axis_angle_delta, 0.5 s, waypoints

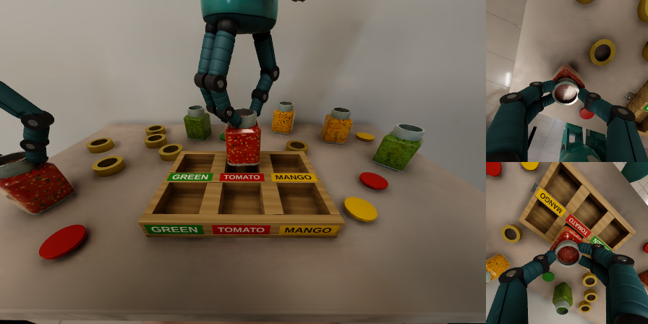R 428 -1 123, -1 -1 -100, -67 75 0, 31, tips 0 -24 144, 12 24 145, -12 24 146. L 372 300 80, 0 0 -100, 34 -94 0, 31, tips 0 24 144, 12 -24 145, -12 -24 146. Base. Head 0 35. Camera 196 0 194, 82 0 -57, 0 -100 0

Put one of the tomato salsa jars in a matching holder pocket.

right position: 0.0 0.0 -1.2; rotation: 0.46 -0.42 -0.78 0.8; gripper: 1.6; thumb: 0.0 3.0 -1.4; index: 0.0 -2.4 -0.9; middle: 0.0 -2.5 -0.9
left position: 0.0 0.0 -0.1; rotation: -0.95 -0.31 0.01 0.1; gripper: 1.6; thumb: 0.0 -2.9 -1.4; index: 0.0 2.4 -0.9; middle: 0.0 2.5 -0.9
base: 0.0 0.0 0.0
head: -0.2 -0.8
